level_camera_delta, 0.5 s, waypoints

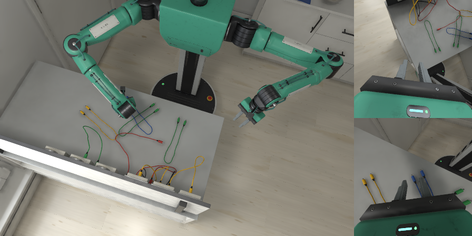R -226 1365 672, -24 76 60, 92 0 38, 33. L 351 1145 472, -35 92 -17, -61 -9 79, 31. Base. Camera 1468, 5 92 39, 100 -6 0

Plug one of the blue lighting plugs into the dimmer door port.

R496538512500482501500 L500500500 B500500500
